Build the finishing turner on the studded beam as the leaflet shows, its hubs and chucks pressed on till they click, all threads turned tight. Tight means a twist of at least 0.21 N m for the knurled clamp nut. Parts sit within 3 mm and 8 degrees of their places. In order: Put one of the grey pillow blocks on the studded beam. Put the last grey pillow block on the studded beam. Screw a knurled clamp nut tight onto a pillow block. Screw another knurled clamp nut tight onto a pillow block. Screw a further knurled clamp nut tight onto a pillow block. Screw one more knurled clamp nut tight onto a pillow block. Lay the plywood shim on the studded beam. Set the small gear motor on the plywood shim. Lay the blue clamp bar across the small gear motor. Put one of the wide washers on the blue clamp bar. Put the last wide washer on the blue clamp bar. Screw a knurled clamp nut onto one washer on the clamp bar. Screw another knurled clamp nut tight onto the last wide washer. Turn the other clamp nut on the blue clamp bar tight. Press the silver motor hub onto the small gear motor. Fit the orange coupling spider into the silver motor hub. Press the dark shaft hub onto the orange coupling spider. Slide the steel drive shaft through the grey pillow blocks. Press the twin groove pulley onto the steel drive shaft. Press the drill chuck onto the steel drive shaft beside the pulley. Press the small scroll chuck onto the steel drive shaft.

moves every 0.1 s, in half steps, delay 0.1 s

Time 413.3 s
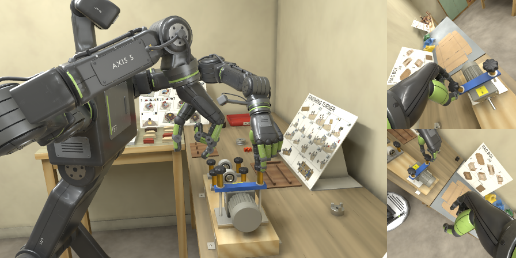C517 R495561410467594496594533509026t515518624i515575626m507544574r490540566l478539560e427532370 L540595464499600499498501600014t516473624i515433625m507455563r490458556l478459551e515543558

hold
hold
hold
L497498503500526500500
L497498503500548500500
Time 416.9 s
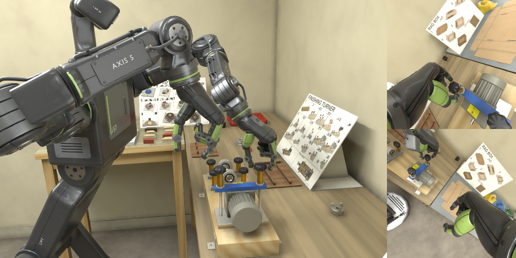C517 R495561410467594496594533509026t515518624i515575626m507544574r490540566l478539560e427532370 L540595463500600499410500544023t515480624i515427625m507456574r490460566l478461559e510524548

hold
hold
L499500503501502502500t500495500i500506500
Li500510500
L499498503500502500500i500504500
L499498503500504500500t500496500i500499500
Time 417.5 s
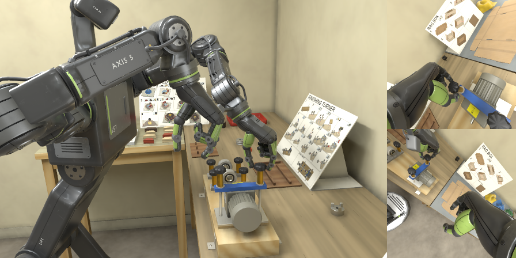C517 R495561410467594496594533509026t515518624i515575626m507544574r490540566l478539560e427532370 L540596463499600500410499544017t515476624i515431625m507456574r490460566l478461559e510524548

L497498503500504500500t501492498i502508498m500500499r500500499
L497498503500506500500t501483496i503519495m500500497r500500497l501499498
L499498503499522498500t501483495
L498496501500540500500t500487497i502516496m500500497r500500497l501499497
L497496503500548500500t500484496i503517495m500500497r500500497
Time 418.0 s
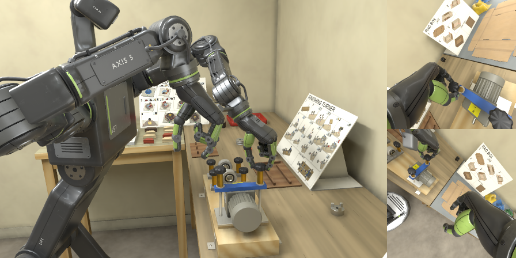C517 R495561410467594497594533509026t515518624i515575626m507544574r490540566l478539560e427532370 L540596463499600500415499552014t516474624i515433625m507456572r490460564l479460558e510525550

L497498503498550501500t498482495i503520494m500500497l500500498e506516525
L497498503498550501500t498479493i504522492m500500497r500500497l500500498
L499498503500548500500t497477492i504524491m500500497l500500498
L499498503500548500500m500500497r500499497l500499498
L499496503500550500500m500500497r500499497l500499498
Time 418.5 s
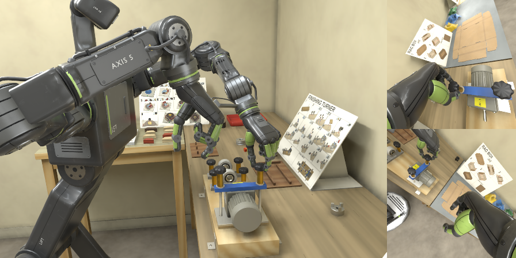C517 R495561410467594497594533509026t515518624i515575626m507544574r490540566l478539560e427532370 L539596463499600500447499584013t519473624i515434625m507456567r490460560l479460554e512530557

L499496504500550500500t495478492m500500497l500499498
L497496503498550501500
L497496503498550501500m500499499r500499499l500499499
L497496503499548498500
L497496503499530498500
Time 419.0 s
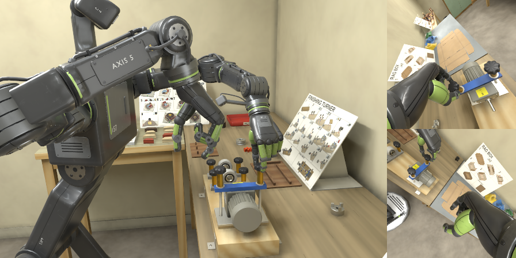C517 R495561410467594496594533509026t515518624i515575626m507544574r490540566l478539560e427532370 L539595464498600500490500599013t520473624i515434625m507456563r490459557l478458552e514542559

L497496503500512500500t493479493i504524491r499498499
hold
hold
hold
hold
L499496503500512500500t492479493i505525491
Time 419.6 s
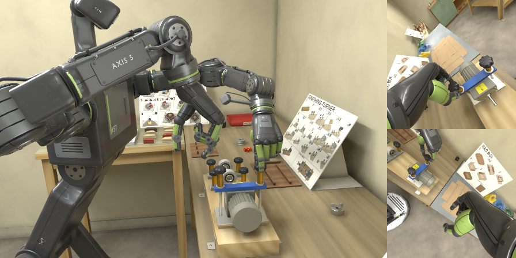C517 R495561410467594497594533509026t515518624i515575626m507544574r490540566l478539560e427532370 L539595464499600500503500600013t520472624i515434625m507455563r489457556l478458551e515545557

L497496503500520500500
L497498503500516500500
hold
hold
Lt492478492i502523491
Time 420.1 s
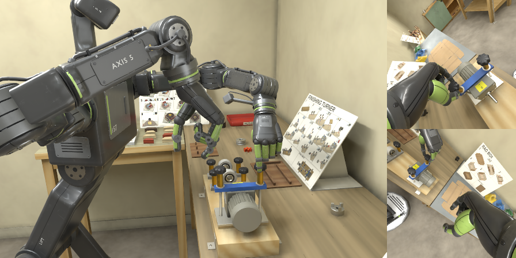C517 R495561410467594496594533509026t515518624i515575626m507544574r490540566l478539560e427532370 L539595463499600499513501599013t519473624i518434625m507455563r489457556l478458551e515547556

hold
L497498503500504500500
L497498503500510500500
L499498503500512500500
hold
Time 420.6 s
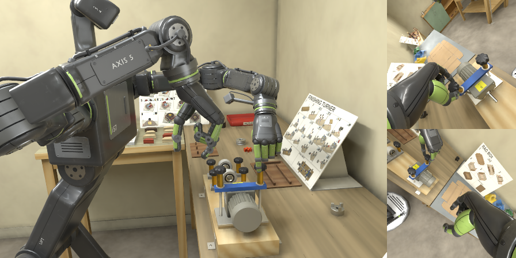C517 R495561410467594496594533509026t515518624i515575626m507544574r490540566l478539560e427532370 L539595464499600499516501599013t518473624i518434625m507455563r489457556l478458551e515548555

hold
Lt495484495i501518494
L499498503500500500500t498494499i500506499
Lt500501500i500499500
L497496505t500503500i501497500
L497494503t500505500i501495500
L499488503t498507500i499493500m500501505r500502504l501502503e500490494
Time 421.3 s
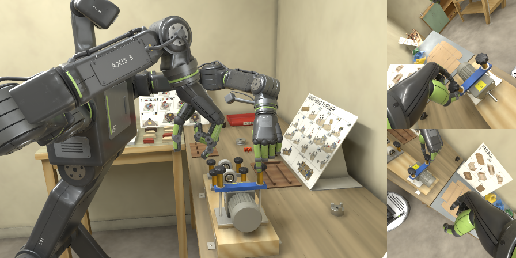C517 R495561410467594496594533509026t515518624i515575626m507544574r490540566l478539560e427532370 L539595464499600500517501599016t518475624i518432625m507455563r489457556l478458551e515548555

L499472503i498494500m500502507r500501503l500501503e500480492
L497460503i497497500m499502507r500502506l500501504
L497462503t498501500m499500506
L499470503r500500504
L499484503m500499503r500500502l501502503
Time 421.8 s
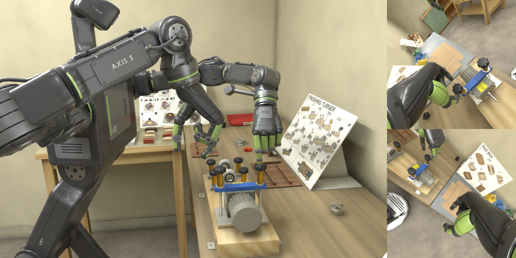C517 R495561410467594496594533509026t515518624i515575626m507544574r490540566l478539560e427532370 L539588464499600500518501598026t516482624i516425625m506457571r490459562l478459556e515544555

Lr500500502
Lr500500502l501501503
Lr500500502
Lt500506500i500494500
L506496506499500498500t500507500i500493500r500501501
L516494512499500496500
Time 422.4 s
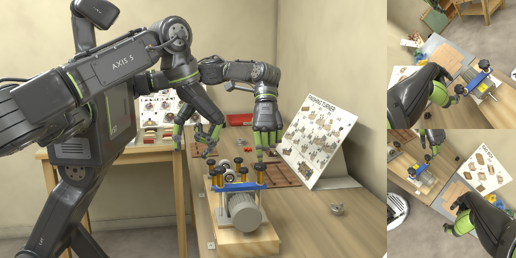C517 R495561410467594496594533509026t515518624i515575626m507544574r490540566l478539560e427532370 L539587464499600500518501598028t515483624i515424626m506456574r490459566l479461559e515543554

L534496523499500490500
L551502530497500482500
L561518535494498475500
L562534537495498470500e501516529
L554548533495498470500e499516530
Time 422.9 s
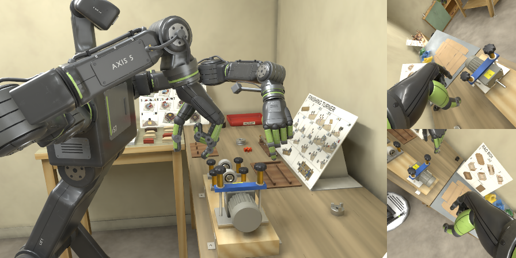C517 R495561410467594497594533509026t515518624i515575626m507544574r490540566l478539560e427532370 L551588469512599497517501599036t515489624i515418625m506456574r490460566l479461560e515545558

L544556528495498470500e500528527
L529570520495500472500e498536526
L519570515496500474500e498534521
L510560512497500482500e498532513
L504532505497500490500
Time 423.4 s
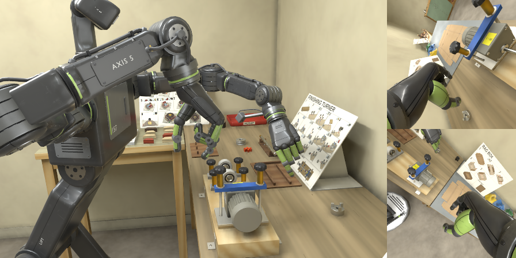C517 R495562410467594496594533509026t515518624i515575626m507544574r490540566l478539560e427532370 L564607476539592493516500599036t515489624i515418625m506456574r490460566l479461560e514553567

L499518504
L497506503499500498500
hold
hold
hold
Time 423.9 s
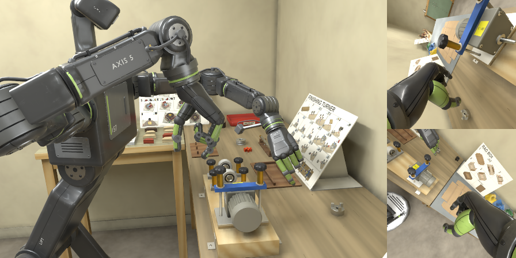C517 R495561410467594496594533509026t515518624i515575626m507544574r490540566l478539560e427532370 L564610476542591492516501599036t515489624i515418625m506456574r490460566l479461560e514554567

hold
B501503498
B503513490
B505527479
B508539469
B511549461
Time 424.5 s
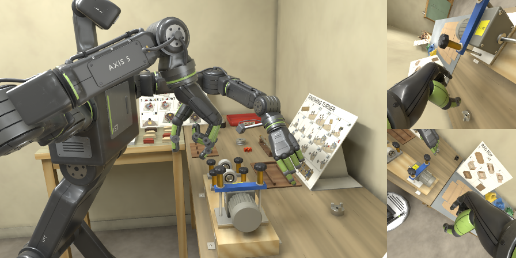C517 R494562411467594498594533506026t515518624i515575626m507544574r490540566l478539560e426532375 L565610475542591492519500598036t515489624i515418625m506456574r490460566l479461560e518554570

B513555456
B513556455
B512554457
B511549461
B509540468
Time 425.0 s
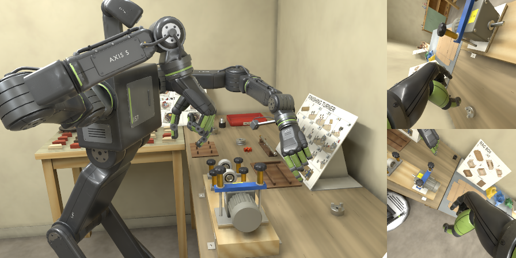C517 R493561428467594503594533491026t515518624i515575626m507544574r490540566l478539560e418532402 L573610480539591484534501594036t515489624i515418625m506456574r490460566l479461560e541555579

B506527478
B503514488
hold
hold
hold
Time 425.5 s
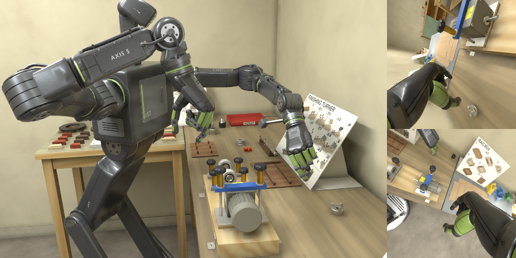C517 R493561435467594505593533484026t515518624i515575626m507544574r490540566l478539560e416532414 L577610480538591482541501591036t515489624i515418625m506456574r490460566l479461560e552554581

hold
hold
hold
hold
hold
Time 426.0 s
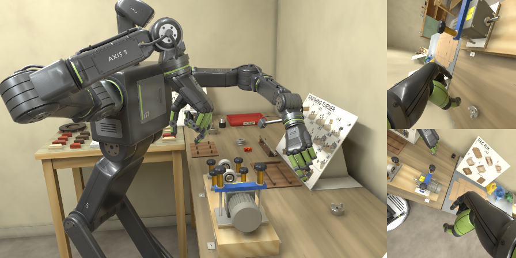C517 R492561435467594505593533485026t515518624i515575626m507544574r490540566l478539560e416532414 L577610480538591482541501591036t515489624i515418625m506456574r490460566l479461560e552554581

L498496501
L508496504499500498500
L519494507497500497500
L537498509495498491500
L552504513493498483500
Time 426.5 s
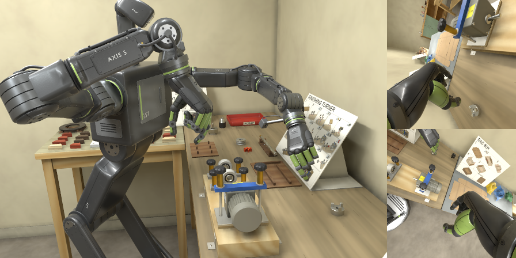C517 R492561434467594505593533484026t515518624i515575626m507544574r490540566l478539560e416532414 L578610480539590481541501591036t515489624i515418625m506456574r490460566l479461560e552555582

L564516516491498478500
L567528514488498474500
L559542513488498474500
L548552512490498474500
L537558511490500476500e493542498
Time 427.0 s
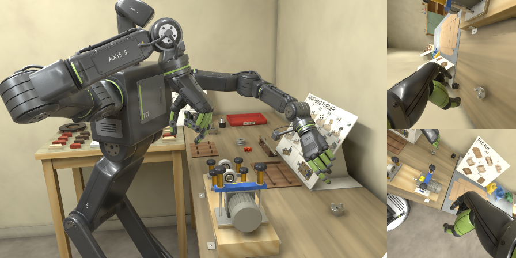C517 R492561434467594505593533485026t515518624i515575626m507544574r490540566l478539560e416532414 L596616483556579475539502592036t515489624i515418625m506456574r490460566l479461560e551562584

L526560509489500478500e492542496
R499498504 L514556506492498482500
L506548505494500487500
L501530502496500493500
L499518503
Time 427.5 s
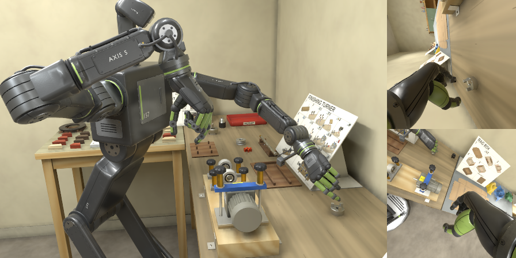C517 R492561434467594505593533485026t515518624i515575626m507544574r490540566l478539560e416532414 L604632484570565469539502592036t515489624i515418625m506456574r490460566l479461560e549574583

L498506501499500498500
hold
hold
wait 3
L497496503
hold
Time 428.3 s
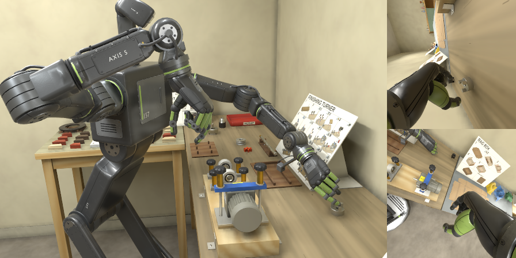C517 R492561434467594505593533485026t515518624i515575626m507544574r490540566l478539560e416532414 L604634484571564469539502592036t515489624i515418625m506456574r490460566l479461560e548575583

L497496503
hold
L497496503
hold
L497496503500502500500
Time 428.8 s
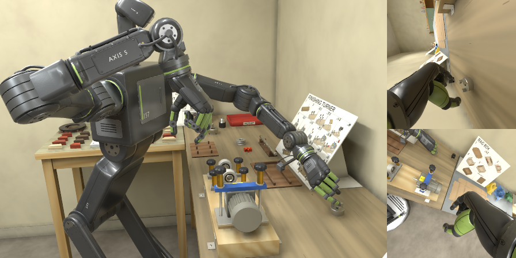C517 R492561434467594505593533485026t515518624i515575626m507544574r490540566l478539560e416532414 L604634484571564469539502592036t515489624i515418625m506456574r490460566l479461560e548575583

L497496503500506500500
L499498504500510500500
L499498504500514500500
L500498506499516498500
L499496504497516499500
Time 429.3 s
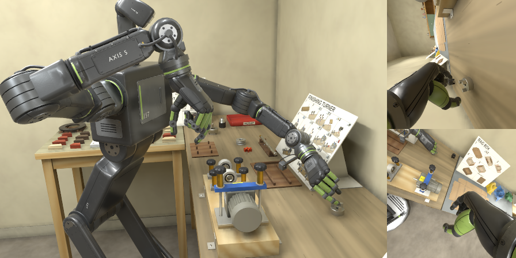C517 R492561434467594505593533485026t515518624i515575626m507544574r490540566l478539560e416532414 L604633484568564464545501589036t515489624i515418625m506456574r490460566l479461560e547580584

L499496504498512501500
L499498504500508500500
hold
hold
hold
